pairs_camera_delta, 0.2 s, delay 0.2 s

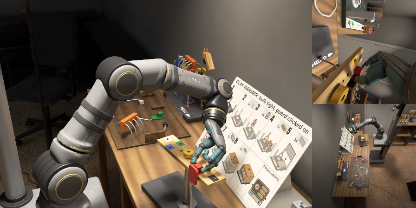R 110 154 936, -66 75 -8, 52 38 -76, 17, tips 13 19 105, 13 60 105, 6 36 62. Base. Camera 761, 0 -90 -44

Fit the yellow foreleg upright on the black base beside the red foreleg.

position x=-2 y=-24 z=-18 rotation rx=+3.8 ry=-1.6 rz=-0.8 grip=-1 thumb thumb_x=+0 thumb_y=+0 thumb_z=+0 index index_x=+0 index_y=+0 index_z=+0 middle middle_x=+0 middle_y=+0 middle_z=+0 | base forward=+0 left=+0 turn_left=+0.0
